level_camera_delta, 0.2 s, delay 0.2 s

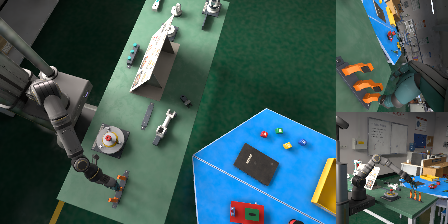R -264 1091 -15, 0 91 -42, 94 -14 -30, 27, tips 13 12 105, 12 66 105, 6 37 62. Base. Camera 1212, 0 95 32, 100 0 0

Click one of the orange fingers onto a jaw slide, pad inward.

R501517500500500500492t500505500i500495500m500500500 B500500500
